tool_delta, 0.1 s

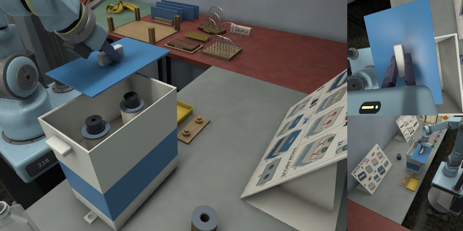R -130 212 469, 37 78 50, 80 0 -59, 15. Camera 516, -1 63 78, 100 2 0

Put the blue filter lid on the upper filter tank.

R477527483499500501494
